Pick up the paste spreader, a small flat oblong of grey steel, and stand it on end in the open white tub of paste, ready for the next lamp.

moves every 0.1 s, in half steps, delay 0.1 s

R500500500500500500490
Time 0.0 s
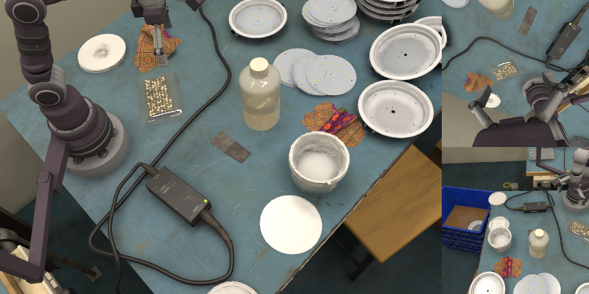C559 R463630390500600500499500400092e417589378

R506514494500506502500
R515534485500512502479
R530564470500524506500
R543592457501534508479
R553612446501542508500
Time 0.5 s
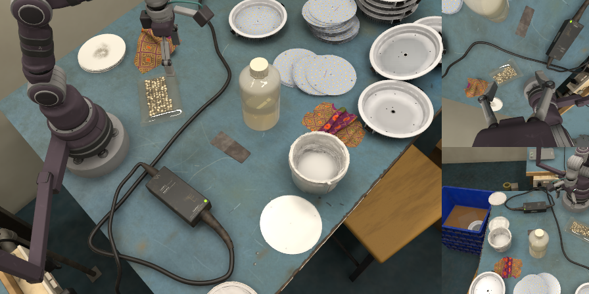C559 R467640386497600501487500401064e422591377

R556620442503546508486
R556622442503548508500
R558622442503548508500
R558622444503546508500
R559624446505544508500
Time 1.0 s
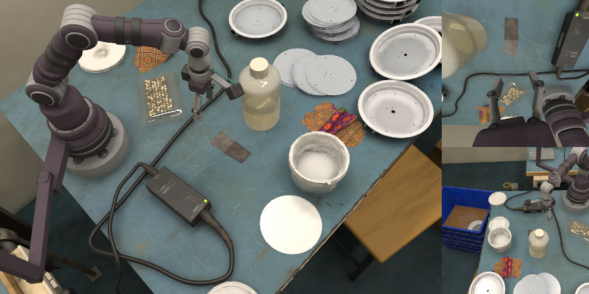C559 R480667373490599505453500412050e439604372

R555616456504540506500
R550604469504532504500
R539582481502522502500
R526562492500514500500
R514540499
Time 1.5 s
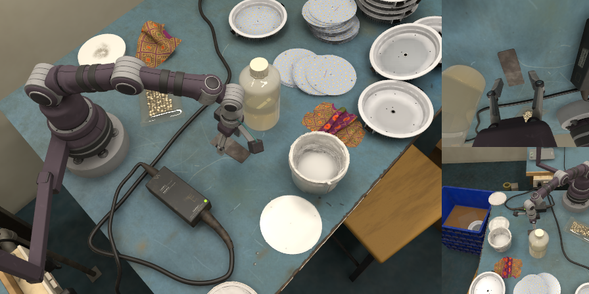C559 R489688366488599510435500424050e449628367

R506520502
hold
hold
hold
R502506500
R502512500502498500500
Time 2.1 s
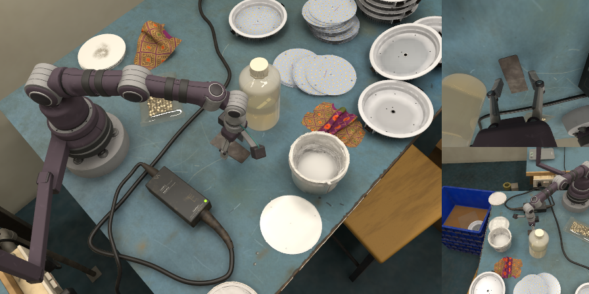C559 R490690367488599510434500425050e450631368

R502516502
R502516502
R502512502
R502510500
hold
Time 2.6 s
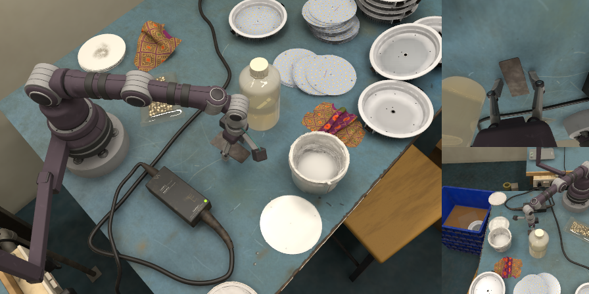C559 R490693367488599511434500424050e450635368

hold
hold
hold
R500500500500500500476
hold
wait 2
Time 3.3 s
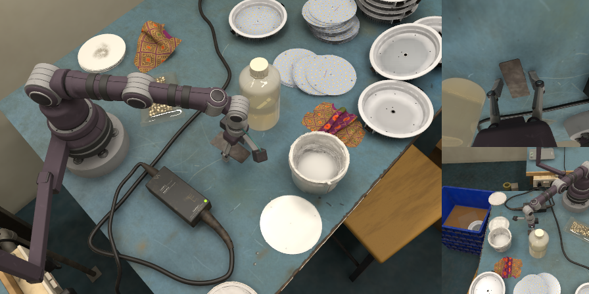C559 R491694367488599511434501424048e450636368

hold
hold
hold
hold
hold
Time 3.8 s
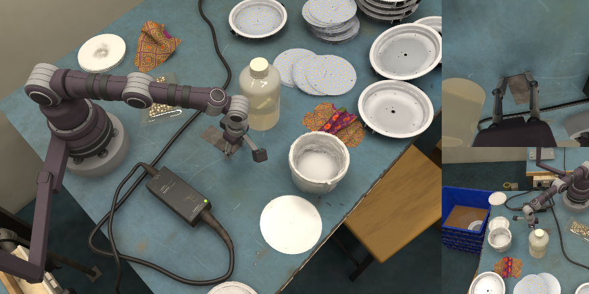C559 R490694367488599511434500424035e450636368

hold
R502486496498500498500
R503466492496498494500
R515438483487494487500
R528416476478490475500
R546398471469484462500
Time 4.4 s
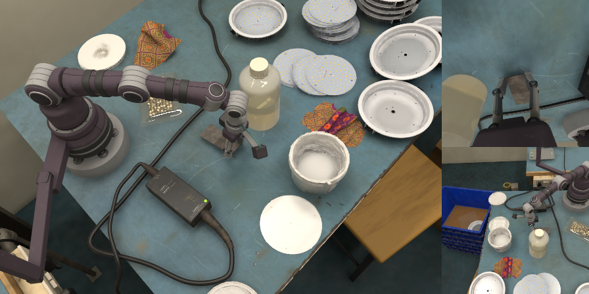C559 R492687365493600506436500423035e449626368

R558388470462478448500
R568386471458474437500
R572392473457472429500
R576400473457470421500
R578408473458468415500
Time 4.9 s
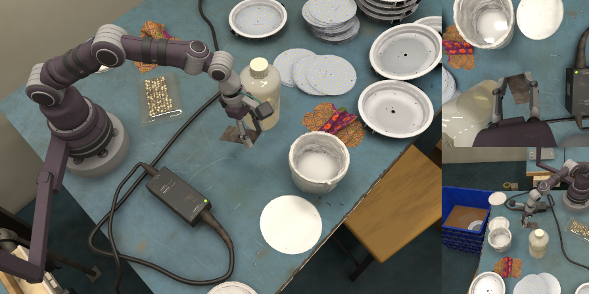C559 R506663358537591480451500413035e442607375

R580418473460468408500
R578430475464468406500
R571454477470472412500
R561478480479474423500
R545498485486480441500
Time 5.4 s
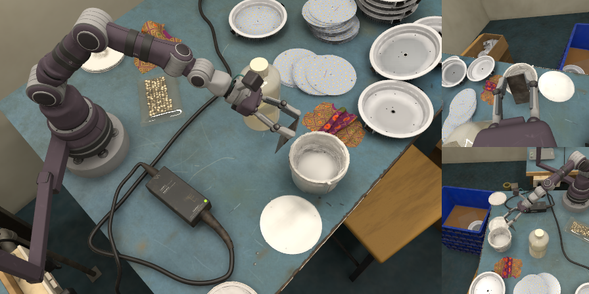C559 R523648352588540475473500404035e441607374

R533508490491486456500
R518510495494492474500
R508508497
hold
hold
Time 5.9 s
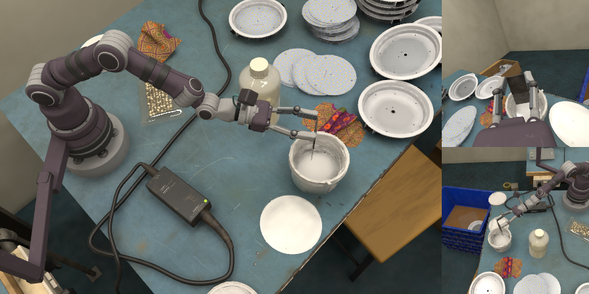C559 R528649351597515481481499402035e445614372

hold
R498518500502500500500
R496538502
R492564503
R488582503500500502500
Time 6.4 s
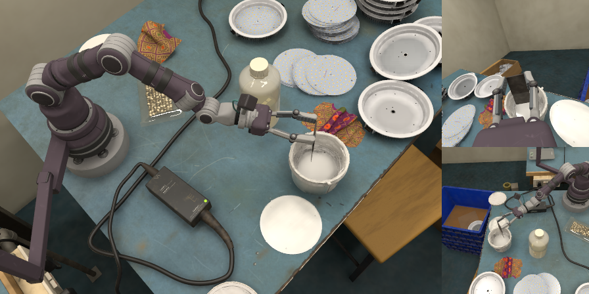C559 R527654351597515481481500402035e447617371

R488584501
R490574501
R492556501
R494540500
R496522500
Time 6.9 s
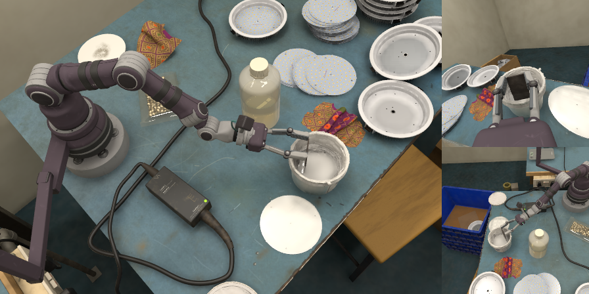C559 R525668351597515481481500402035e449625371

R498510500
hold
hold
hold
hold
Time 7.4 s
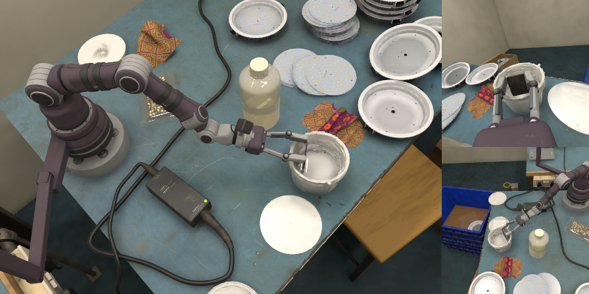C559 R525670351597516481481500402035e450627370

hold
hold
R496502500
R492506501
R490508501
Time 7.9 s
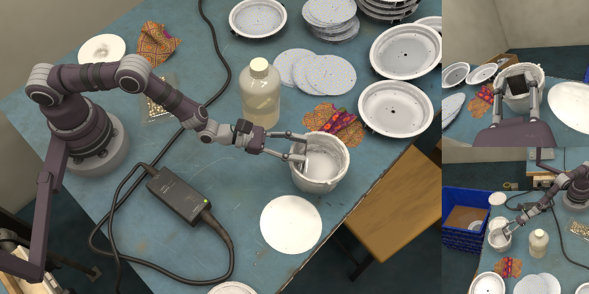C559 R525671351597516481481500402035e450627370

R494508500
R496508500
R498508500
hold
R500504502
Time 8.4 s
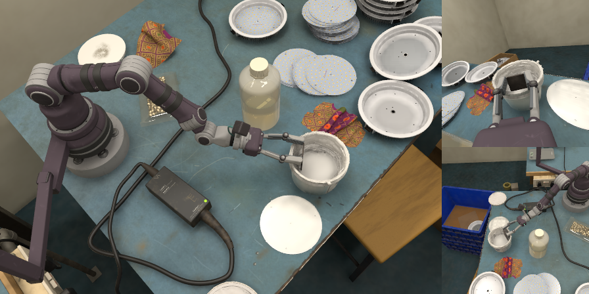C559 R524672351597515481481500402035e450628370

hold
hold
R500502500502500502500
hold
hold
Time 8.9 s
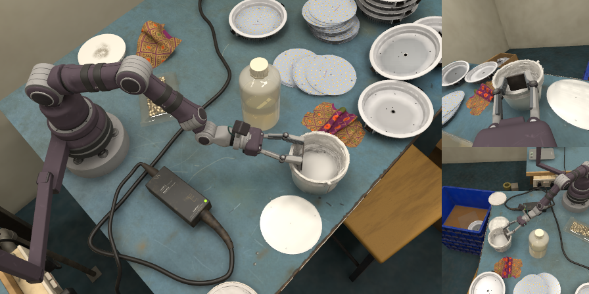C559 R524672351597516481481500402035e450628370

R500504500502500500513
hold
hold
hold
hold
